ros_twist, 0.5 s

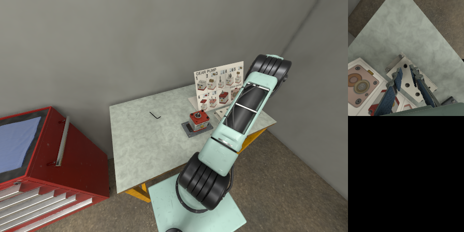R 337 -570 71, 0 0 -100, -87 50 0, 27. Base. Camera -9 105 662, 59 -25 -76, -39 -92 0

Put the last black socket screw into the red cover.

twist: {linear: {x: 0.001, y: -0.001, z: -0.028}, angular: {x: 0.00, y: 0.00, z: 0.00}}
gripper: {position: 0.027}
cmd_vel: {linear: {x: 0.000, y: 0.000}, angular: {z: 0.000}}
